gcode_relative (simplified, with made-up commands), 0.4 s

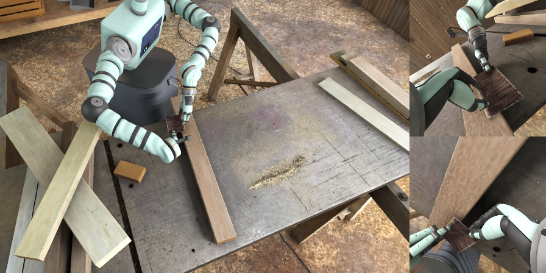R 438 -370 38, -47 87 -15, 9 -12 -99, 0, tips 12 32 105, 18 40 105, 3 40 105. L 437 -293 50, -27 -22 -94, -64 77 1, 15, tips 13 -20 104, 13 -59 106, 5 -36 62. Camera 828 -969 1002, -22 54 -81, 92 39 0

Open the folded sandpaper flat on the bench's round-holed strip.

T1 G91 G1 X0.0 Y0.5 Z0.1 A-0.3 B0.2 C0.0 S0.0
T2 G91 G1 X-0.1 Y-0.3 Z-3.8 A0.0 B0.0 C0.0 S15.2
